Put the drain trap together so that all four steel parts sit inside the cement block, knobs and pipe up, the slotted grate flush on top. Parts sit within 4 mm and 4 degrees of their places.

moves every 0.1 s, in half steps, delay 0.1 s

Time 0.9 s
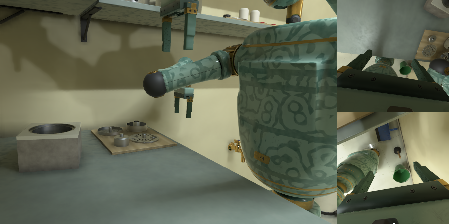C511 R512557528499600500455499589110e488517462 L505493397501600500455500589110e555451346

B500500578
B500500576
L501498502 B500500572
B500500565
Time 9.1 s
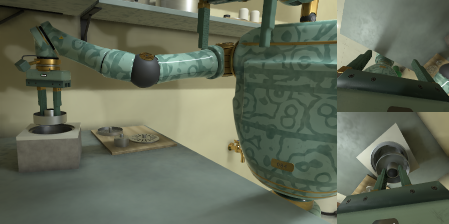C511 R414541427500600500401500512031e483505419 L527493364501600501426500567110e591451334

R516498487
R515498490
hold
hold
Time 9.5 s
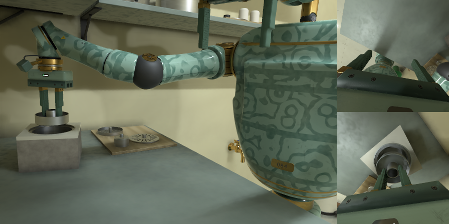C511 R416541425500600500401500511031e485505416 L527493364501600501426500567110e591451334

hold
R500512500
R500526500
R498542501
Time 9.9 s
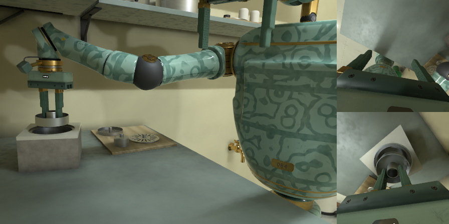C511 R416544425500600500401500512031e485507417 L527493364501600501426500567110e591451334

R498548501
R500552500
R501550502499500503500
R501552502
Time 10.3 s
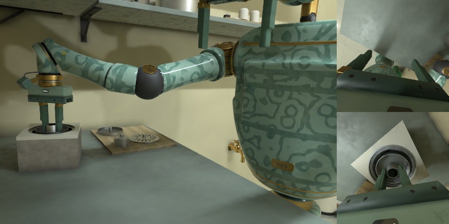C511 R416555425500600500401500511031e486515418 L527493364501600501426500567110e591451334

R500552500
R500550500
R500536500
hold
